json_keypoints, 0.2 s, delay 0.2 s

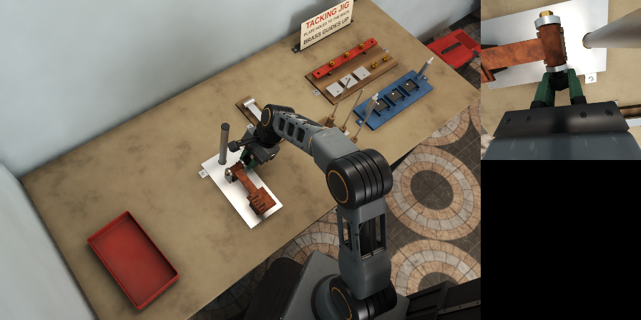R 458 -235 49, 19 29 -94, 90 -42 5, 25. Base. Camera 295 304 1088, 16 -45 -88, -88 -47 8
{"arm": {"points": [435.3, -270.0, 161.6, 437.6, -225.7, 47.8, 478.3, -244.7, 50.2]}, "base": [0.0, 0.0, 0.000]}

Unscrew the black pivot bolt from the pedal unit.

{"arm": {"points": [414.2, -259.9, 157.7, 436.3, -223.7, 42.0, 485.1, -246.5, 57.8]}, "base": [0.3, 0.0, 0.001]}
